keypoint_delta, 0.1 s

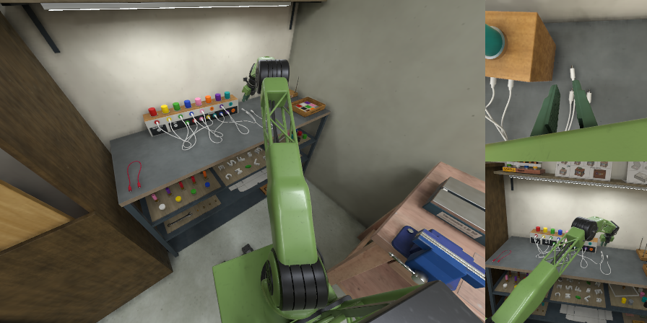R 14 552 1222, -34 90 28, 65 0 76, 24. Base. Camera 648, 0 71 71, 100 0 0

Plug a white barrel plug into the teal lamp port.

R497544523497499500495499502 B500500500
